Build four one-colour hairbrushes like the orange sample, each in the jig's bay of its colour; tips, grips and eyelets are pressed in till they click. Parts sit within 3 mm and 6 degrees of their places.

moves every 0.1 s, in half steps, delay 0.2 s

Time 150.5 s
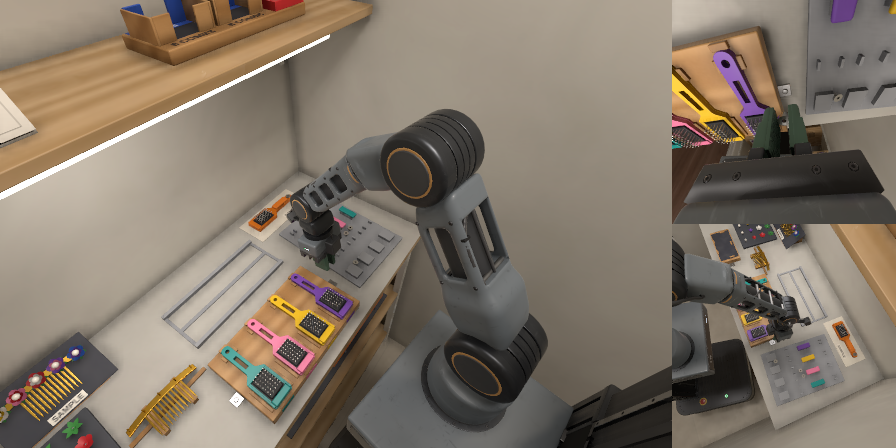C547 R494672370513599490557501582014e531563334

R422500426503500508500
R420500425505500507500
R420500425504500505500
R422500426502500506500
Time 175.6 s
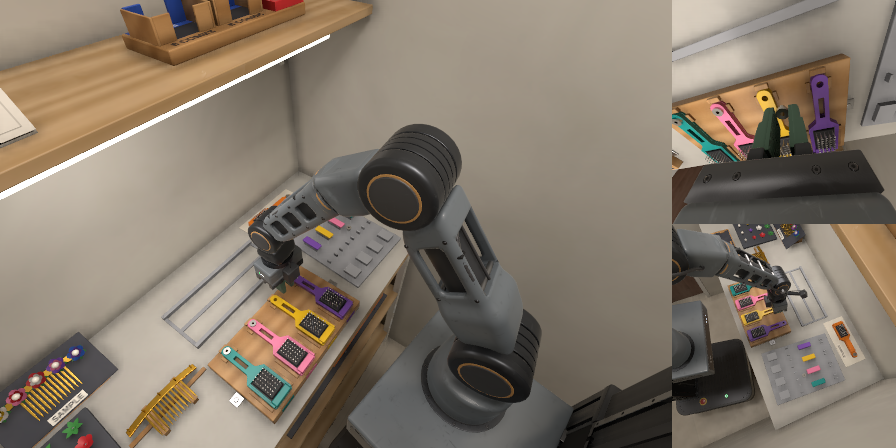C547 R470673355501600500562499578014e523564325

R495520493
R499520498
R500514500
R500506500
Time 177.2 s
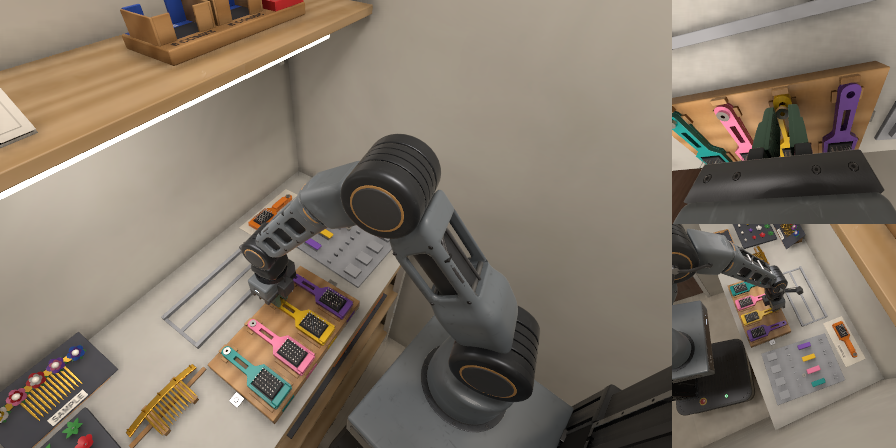C547 R468680351500600500557500582014e518567325

hold
R500502500
hold
hold
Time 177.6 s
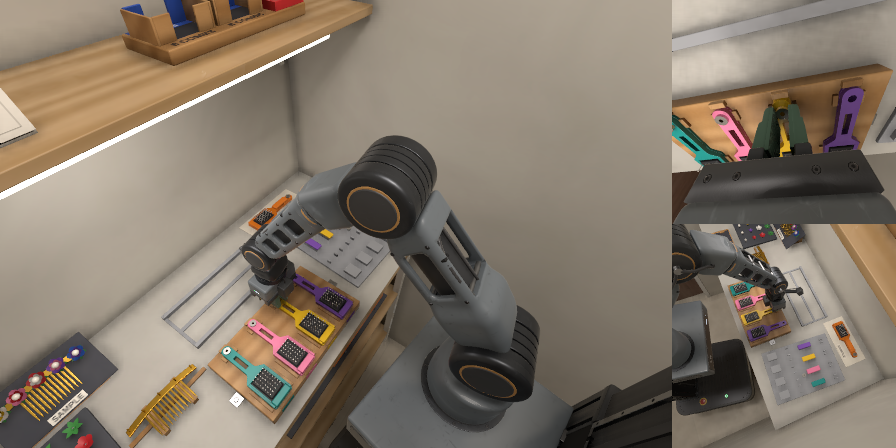C547 R467681352500600500557500582014e517568325

hold
R500506500
R500510500500498500510
hold
hold
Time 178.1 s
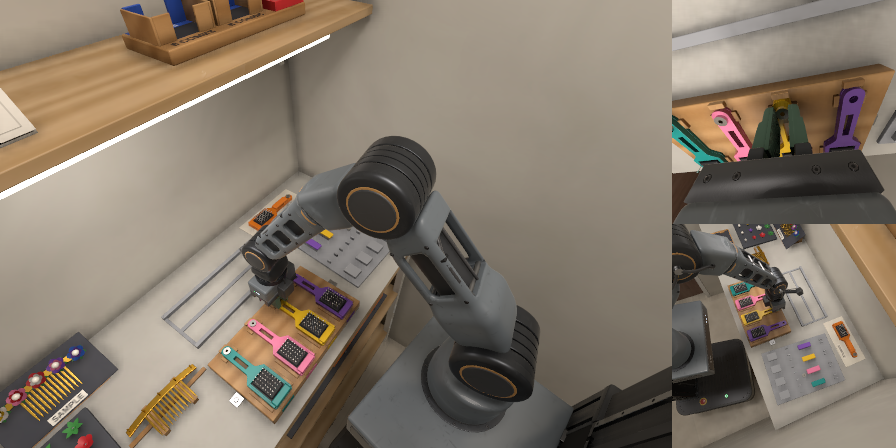C547 R467682352500600500557500582014e517568325

hold
R498500501
R493492505
R488486509
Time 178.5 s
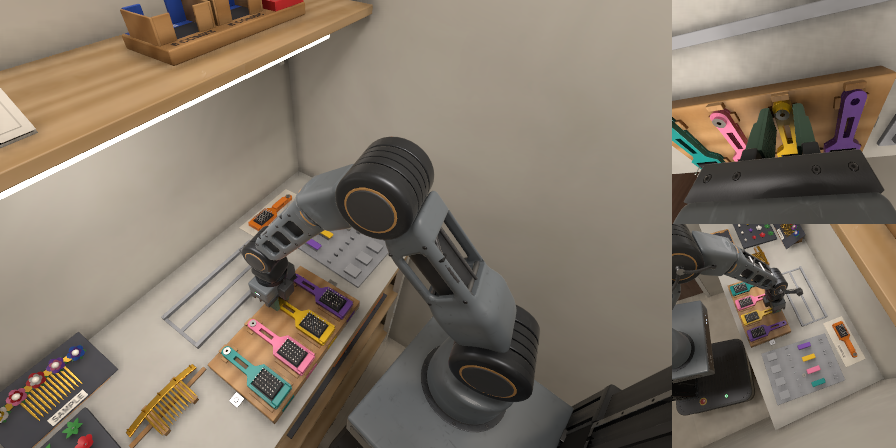C547 R467682352500600500556500583024e517568325

R490488508
hold
hold
R500500500500500500483
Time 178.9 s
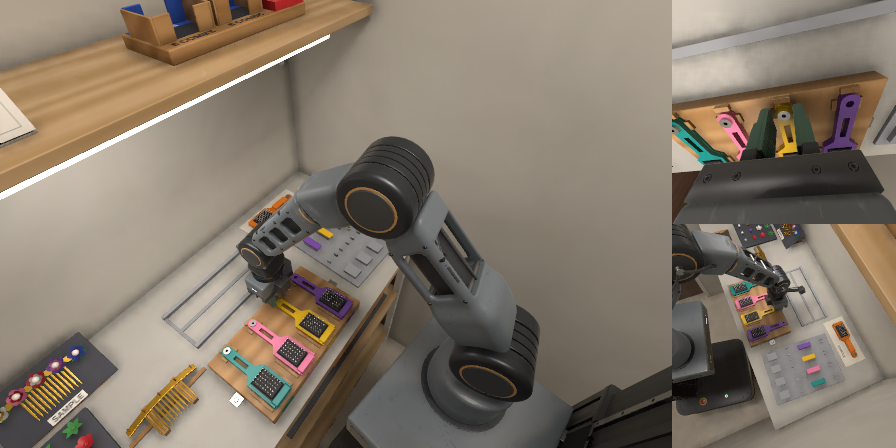C547 R466680353500600500556500583024e517568325

hold
hold
hold
hold
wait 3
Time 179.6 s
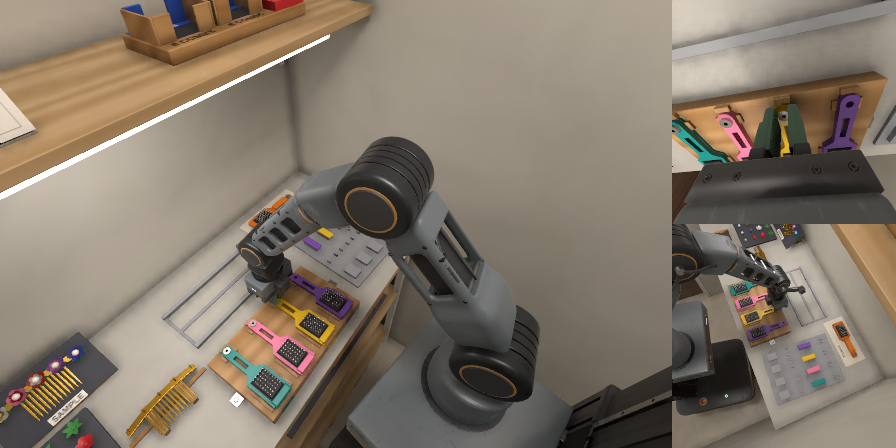C547 R466680353500600500556500583008e517568326

R500502500
R500506500
R500512500
R500516500
R500520500
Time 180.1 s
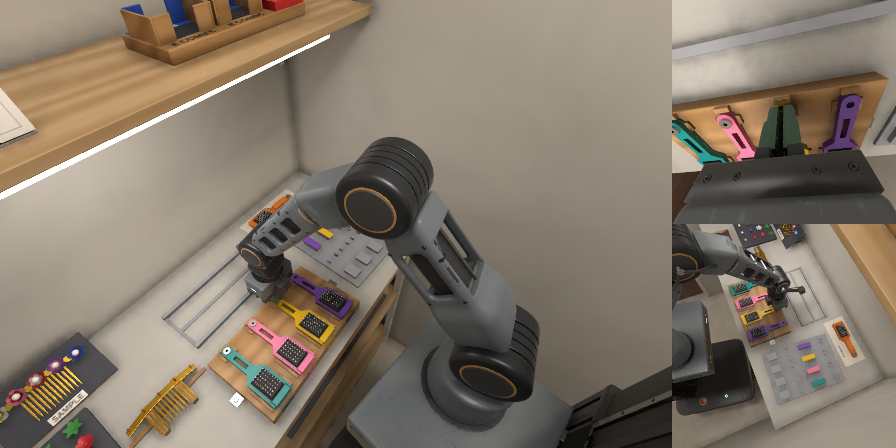C547 R466681353500600500556500583004e516569326

R500526500
R500528500
R500530500
hold
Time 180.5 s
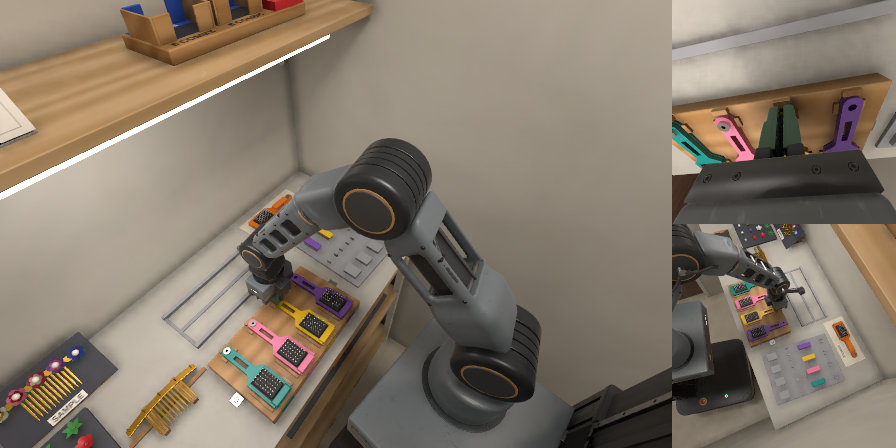C547 R466682353500600500556500583004e516569326

hold
R500518500
R500504500
R501478502
R505454507501500502521
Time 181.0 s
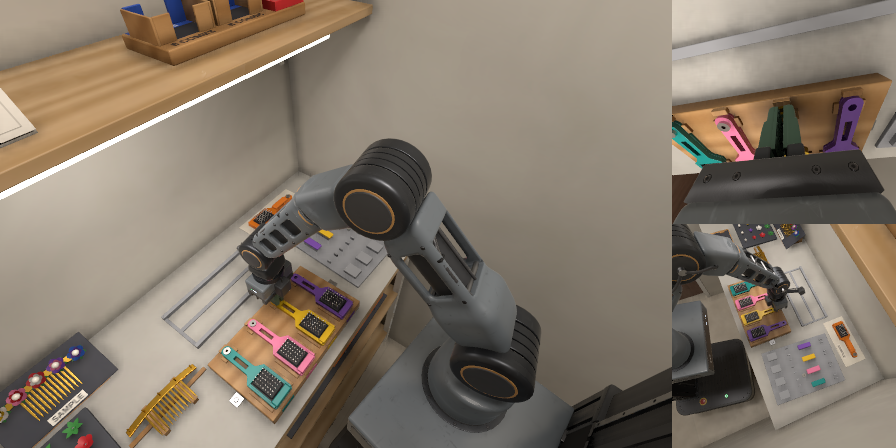C547 R466682353500600500556500583004e516569326

R518456521
R531478540500498500500
R546494564499494498500
R560500578502494499500
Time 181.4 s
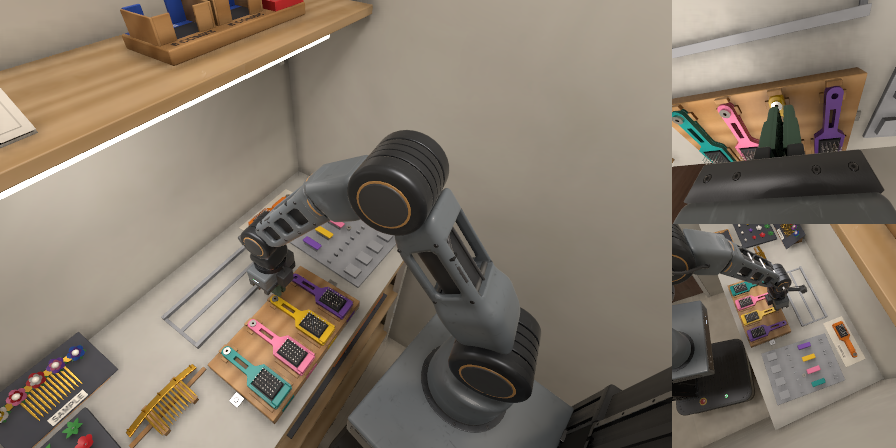C547 R468675356499600500556500583007e520566325

R567500586502494499500
R568500588500494500500
R568500588500494500500
R568500588502494499500
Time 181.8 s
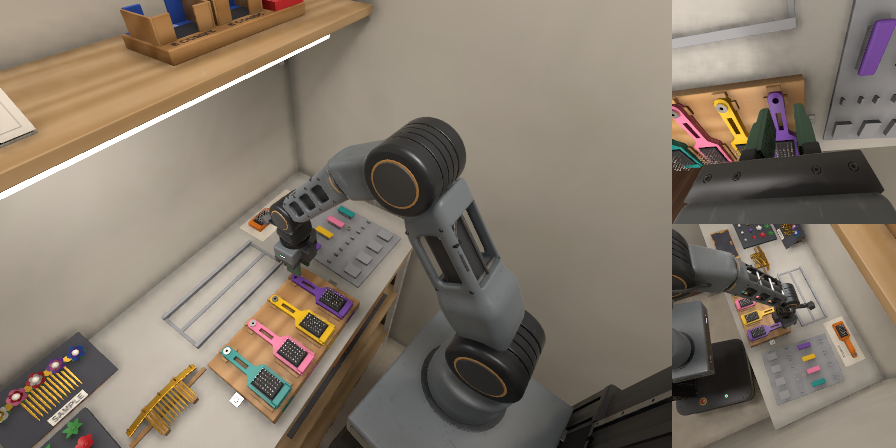C547 R481674373500600500552500586025e526565332

R568500588502492499500
R568500588501492497500
R568500588501494497500
R567500586500494500500
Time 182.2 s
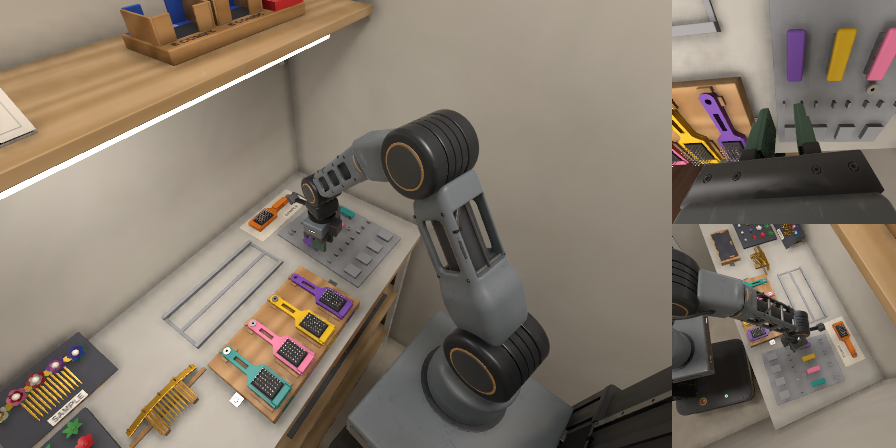C547 R496674392499600500547500588025e532567340

R563500581500494500500
R556502573502494499500
R538512552
R522522530502498499500
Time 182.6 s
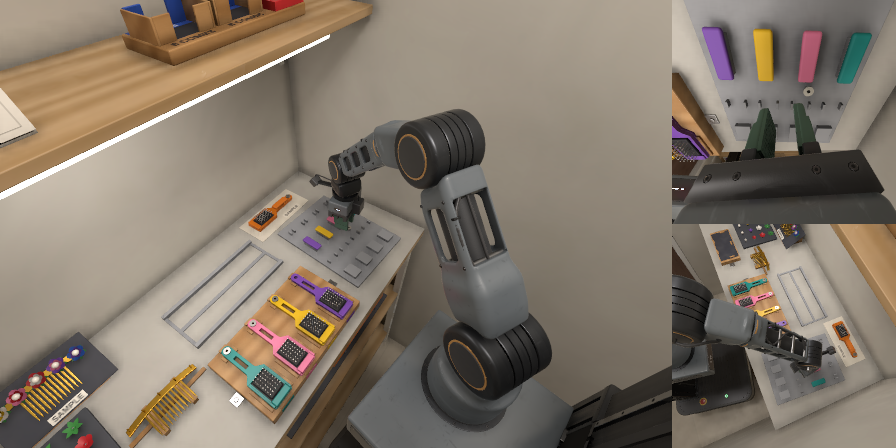C547 R510674410500600499543501590025e538571349

R509536514
R503542503
R500534500
R500520500
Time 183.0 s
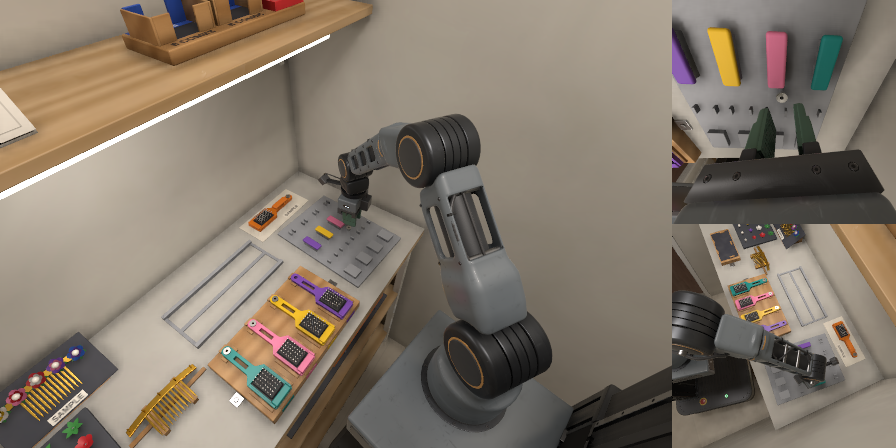C547 R514680416500600500542500591025e540575355

hold
hold
hold
R497502499
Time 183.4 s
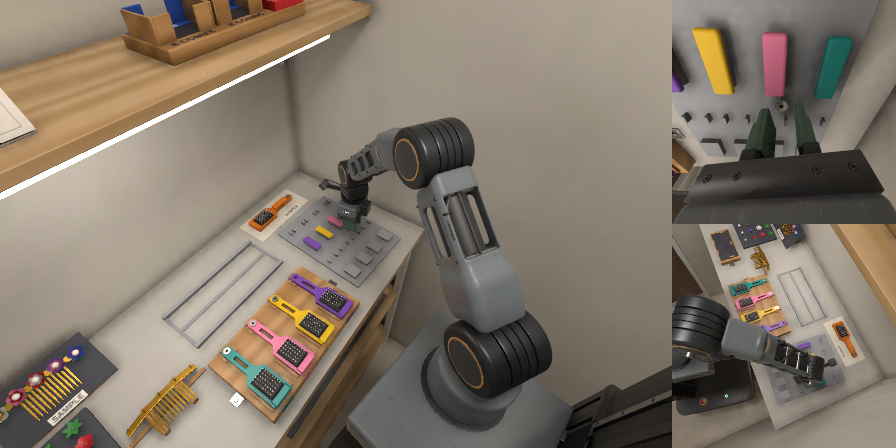C547 R514684416500600500542500591025e539578357

R497504499
R500510500
R500514500
R500516500
R499514498
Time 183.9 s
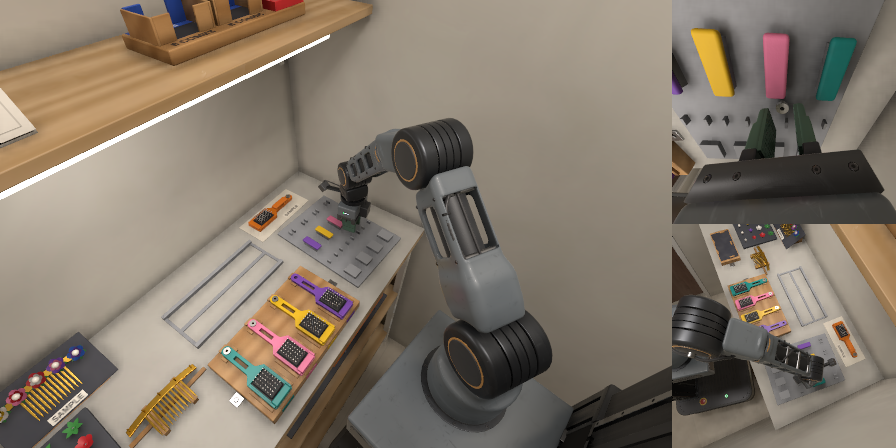C547 R514685416500600500542500591025e539578357

R499510498
R500506500
hold
hold
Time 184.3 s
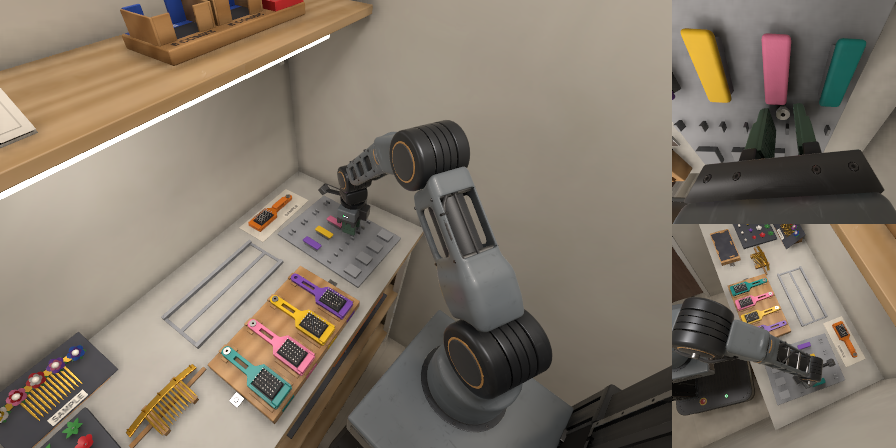C547 R514688416500600500542500591025e538580358

R500500500500500500475
hold
hold
hold
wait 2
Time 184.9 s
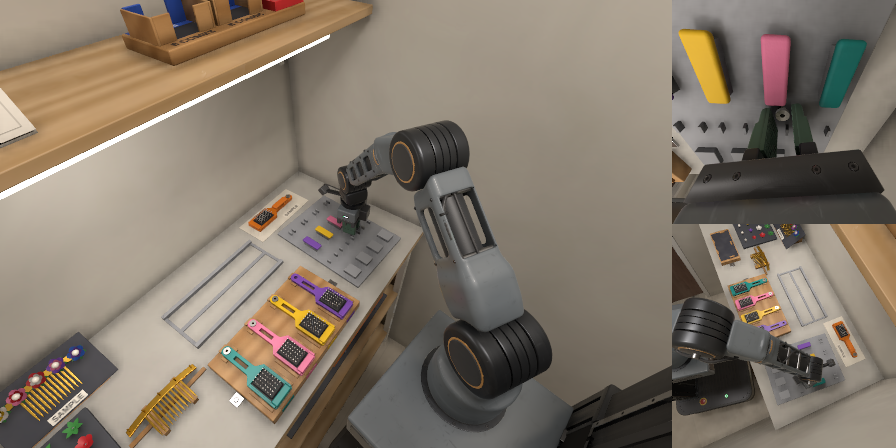C547 R514688416500600500542500591016e538580359

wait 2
R500492500
R499480498
R499456496
R495440491
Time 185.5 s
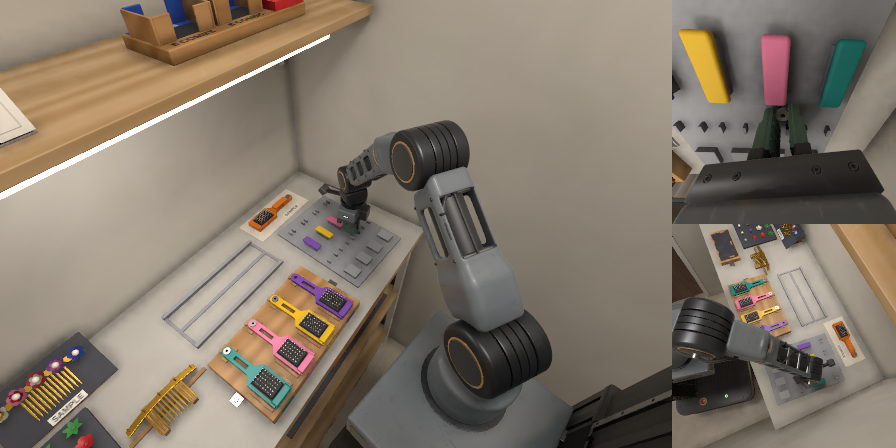C547 R514687416500600500542500591014e538580358

R484440478500502500500
R469456460498504501500
R455476440498506501500
R446492426500508500500
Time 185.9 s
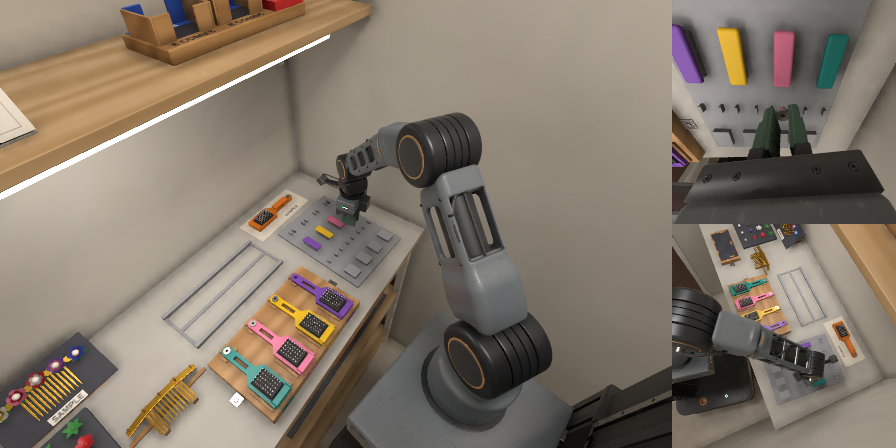C547 R512676413500600501542499591014e539573353

R442500421500508500500
R439500418498508501500
R439500418498508501500
R439500418500508500500
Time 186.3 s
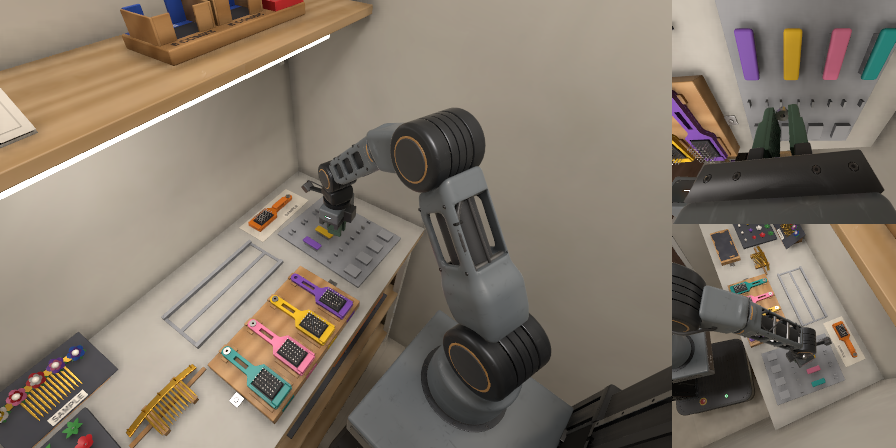C547 R501673399500600501547499588014e535568344

R439500420500508500500
R442500421498508501500
R449504429498508501500
R458508443498506501500
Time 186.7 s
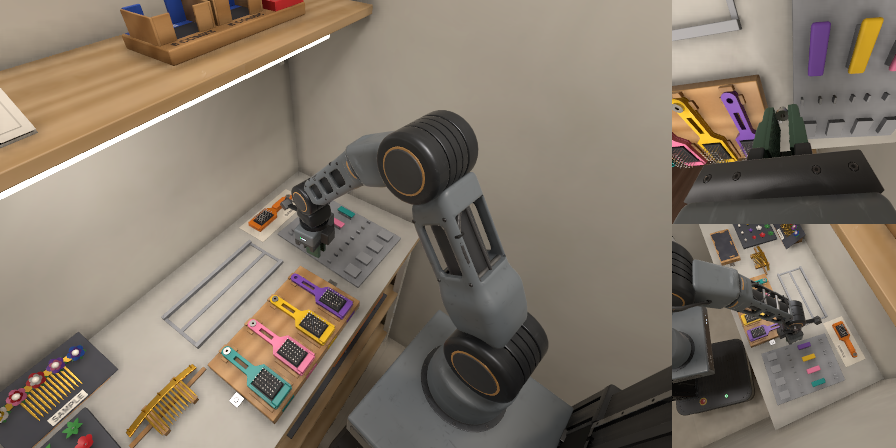C547 R488673381501600501553499585014e530565336

R472514463
R485518482501502502500
R494518494
R499516498
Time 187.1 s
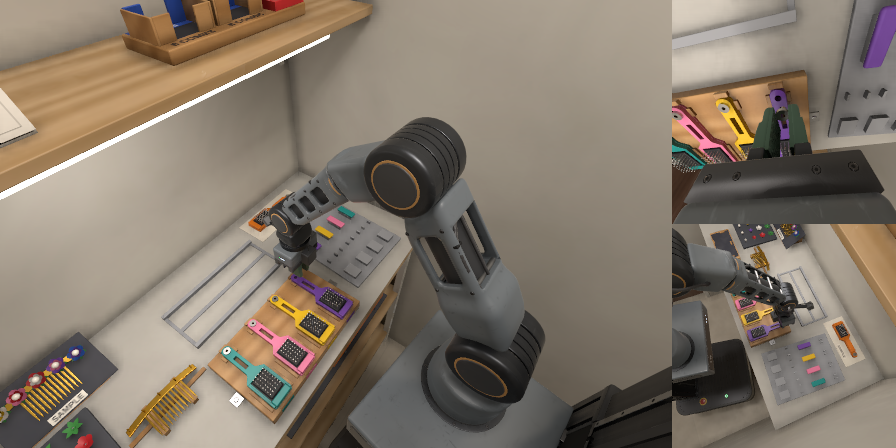C547 R479675368501600500556500583014e525565331

R501512502
R501506502
hold
hold
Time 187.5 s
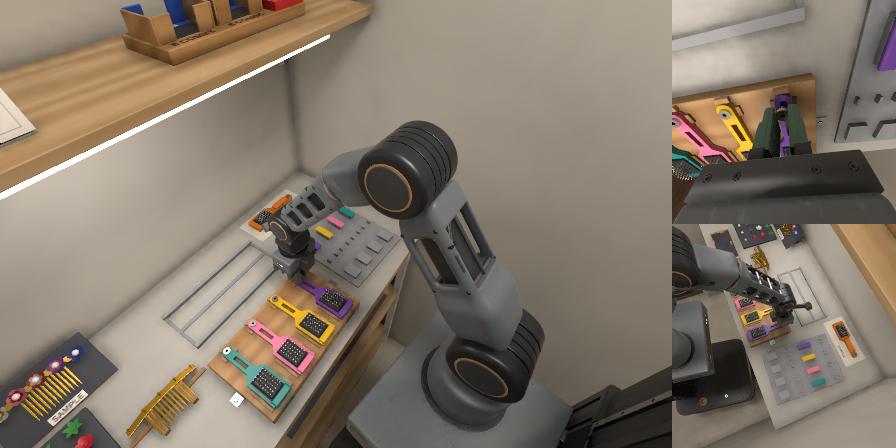C547 R478678368500600500557500582014e524566332

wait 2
R502502499
R502504499
R502508499
R502508499
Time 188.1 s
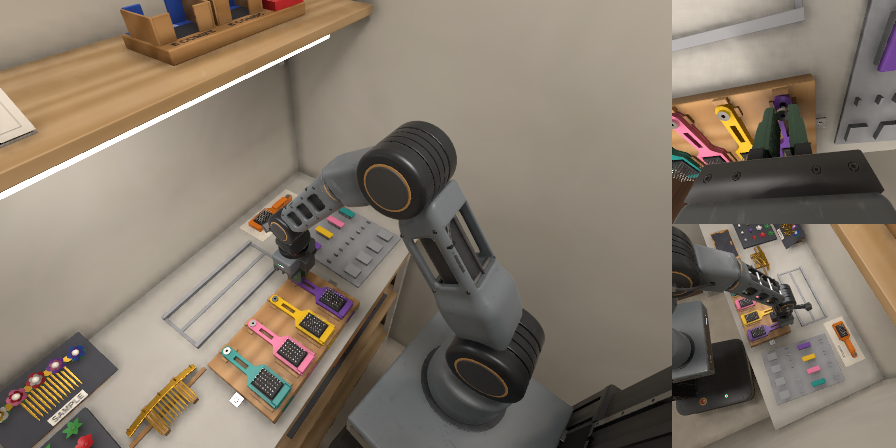C547 R478679368500600500557500582014e524566332

R500508500
R498506501
R497506503
hold
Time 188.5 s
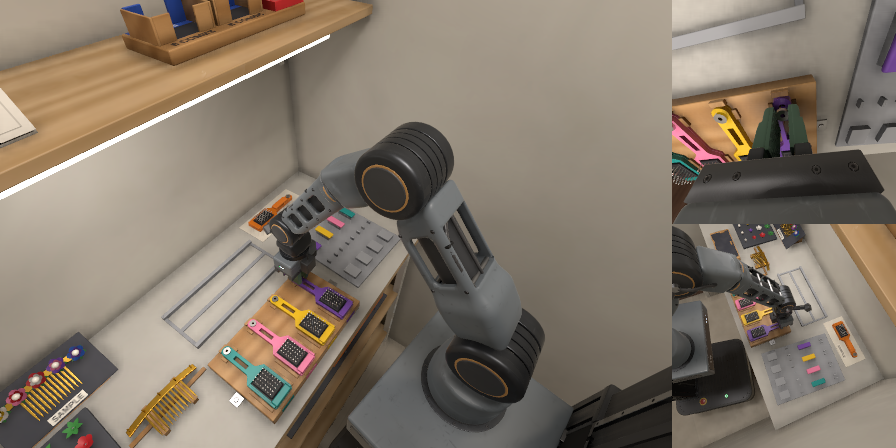C547 R479681368500600500557500582014e523567332

R500502500
hold
hold
hold
R500506500
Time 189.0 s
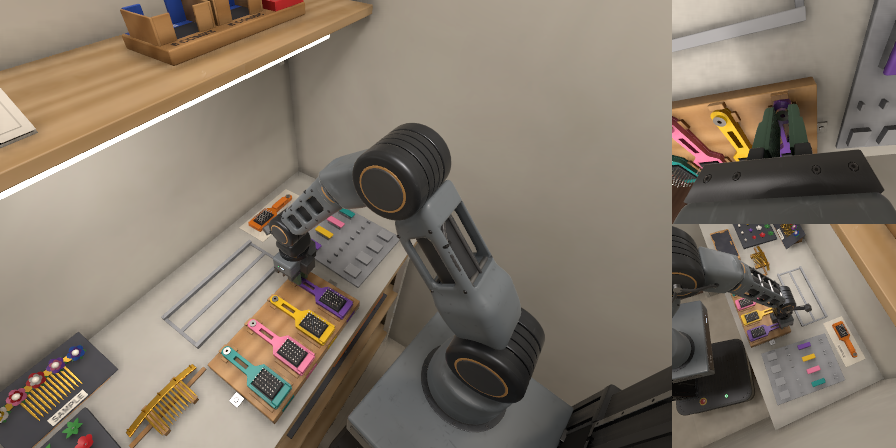C547 R478681368500600500557500582014e522568333

R500510500500502500510
hold
hold
hold
R500500500
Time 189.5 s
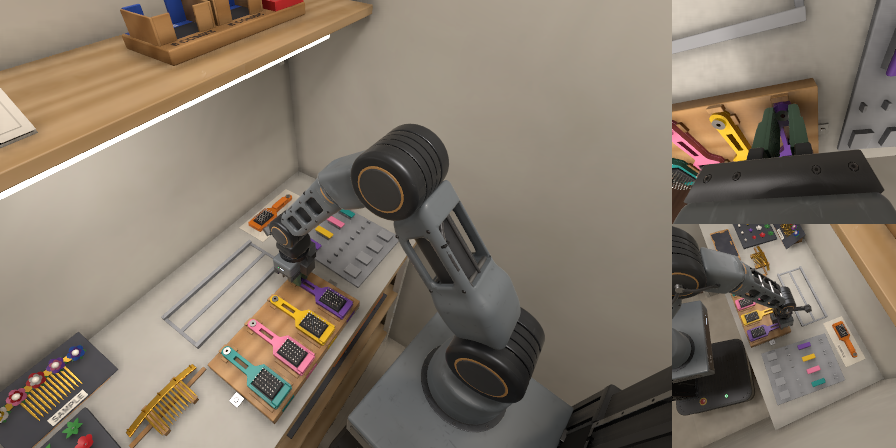C547 R478682368500600501557500582019e522568333

R493492505
R488484509500498500484
R489486506
hold
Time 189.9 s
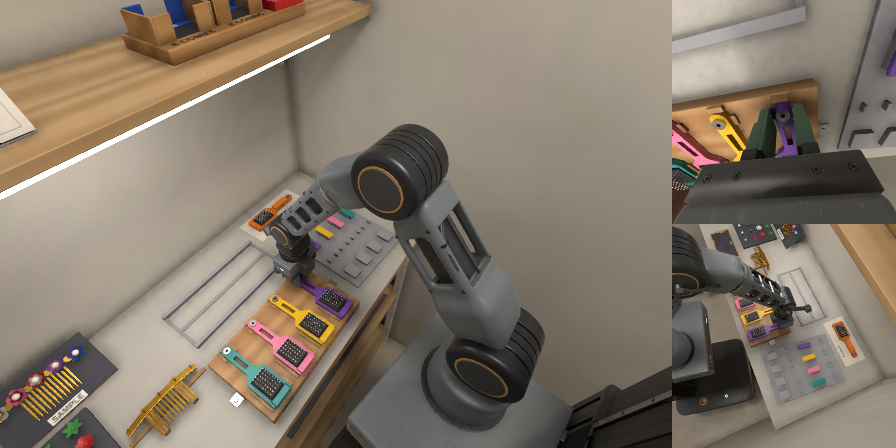C547 R478682368500600500557500582024e522568333

hold
hold
hold
hold
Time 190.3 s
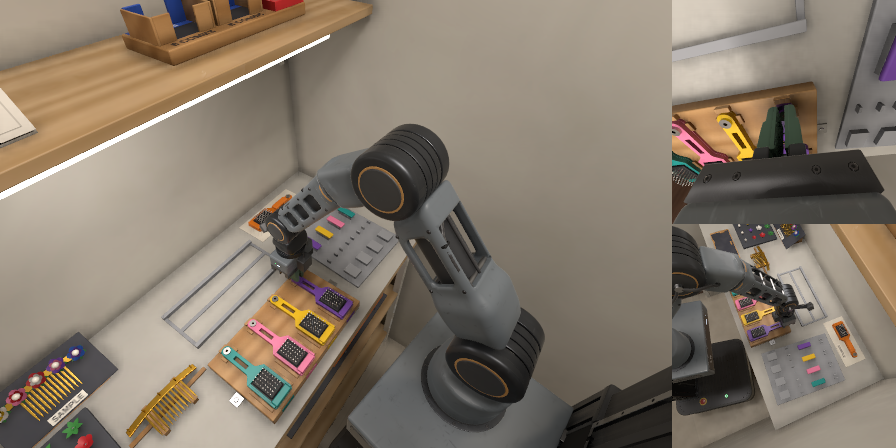C547 R476680369500600500557500582006e522568333

R500506500
R500512500
R501518502
R501520502
R500526500
